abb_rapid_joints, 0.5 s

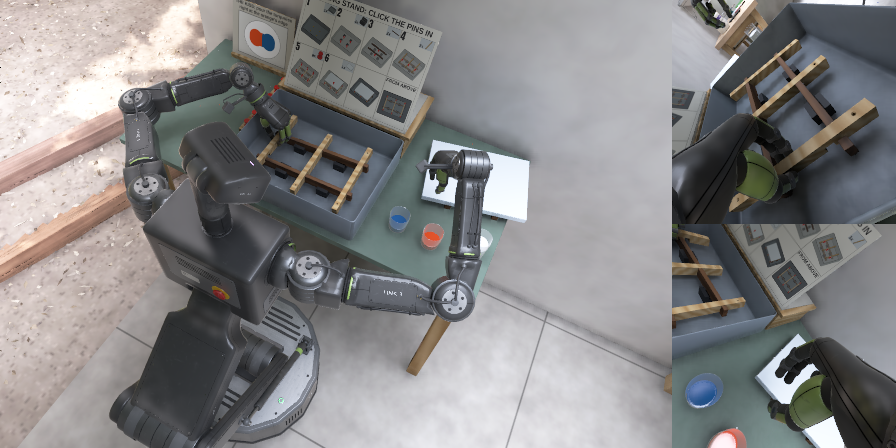R joints 92 75 -56 97 99 -88 -5, 448 -376 982, 0 0 -100, 87 50 0, 29, tips 15 25 124, 23 69 125, 6 68 125, -10 40 66, -21 39 59. L joints 89 48 -81 94 118 -69 -50, 475 131 844, 5 -6 -100, 3 100 -5, 11, tips 15 -31 124, 24 -58 125, 7 -57 126, -10 -43 56, -22 -42 51. Torso joints 235. Base. Camera -415 -462 2002, 51 21 -84, 46 -89 6
T_ROB_R: MoveAbsJ [91.9,74.6,-56.2,97.0,99.1,-88.5,-4.6], vmax, fine, tool0;
T_ROB_R: g_MoveTo 28.6;
T_ROB_R: Set_thumb [15.0,24.8,124.3];
T_ROB_R: Set_index [23.4,68.6,125.1];
T_ROB_R: Set_middle [6.2,68.1,124.8];
T_ROB_R: Set_ring [-9.8,40.5,66.2];
T_ROB_R: Set_little [-21.4,39.2,59.4];
T_ROB_L: MoveAbsJ [89.1,47.9,-81.1,94.1,117.6,-68.6,-49.6], vmax, fine, tool0;
T_ROB_L: g_MoveTo 11.4;
T_ROB_L: Set_thumb [15.4,-31.3,124.1];
T_ROB_L: Set_index [23.6,-57.8,125.0];
T_ROB_L: Set_middle [7.1,-57.4,125.6];
T_ROB_L: Set_ring [-9.9,-42.7,56.1];
T_ROB_L: Set_little [-22.0,-42.0,50.8];
Set_torso [234.8];
Set_base [0.0,0.0,0.0];

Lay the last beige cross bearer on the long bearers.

T_ROB_R: g_MoveTo 28.4;
T_ROB_R: Set_thumb [15.1,24.2,124.4];
T_ROB_R: Set_index [23.3,68.5,125.1];
T_ROB_R: Set_middle [6.2,68.2,124.8];
T_ROB_R: Set_ring [-9.8,40.5,66.0];
T_ROB_R: Set_little [-20.8,38.9,59.5];
T_ROB_L: MoveAbsJ [89.1,47.8,-80.9,94.0,117.7,-68.8,-49.5], vmax, fine, tool0;
T_ROB_L: g_MoveTo 0.0;
T_ROB_L: Set_thumb [16.0,-43.6,120.8];
T_ROB_L: Set_index [21.8,-51.8,123.3];
T_ROB_L: Set_middle [5.6,-51.3,123.1];
T_ROB_L: Set_ring [-10.1,-42.6,56.0];
T_ROB_L: Set_little [-21.6,-42.1,50.7];
Set_base [-0.1,0.1,0.0];
